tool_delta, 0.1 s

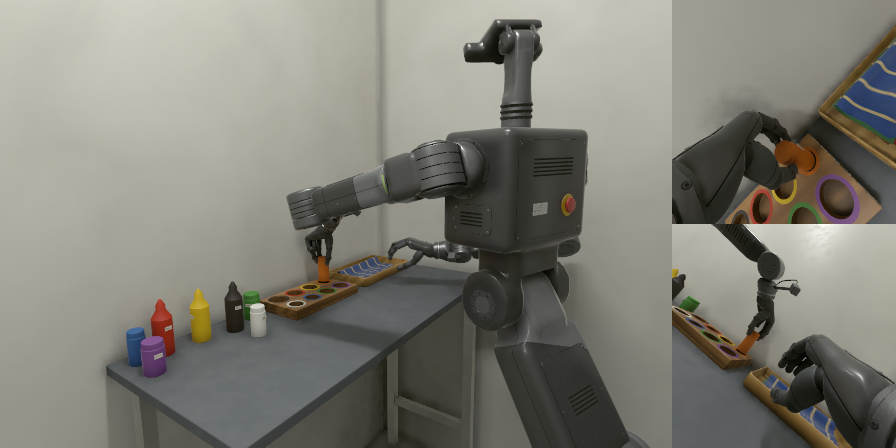R 199 356 1389, -75 64 18, -62 -77 14, 31, tips 15 24 124, 21 70 125, 4 70 125, -12 71 122, -28 73 109. L -55 341 1374, 0 100 0, 61 0 -80, 31, tips 15 -22 124, 24 -70 125, 5 -68 125, -10 -43 56, -22 -42 51. Base. Camera 448, 0 16 99, 100 3 0

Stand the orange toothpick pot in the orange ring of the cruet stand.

R500500500500500500499t500500500i500500500m500501500r500500500l500500500 L500500508500500500485t501490498i500504499m500506498r500501500l500500500 B500500500
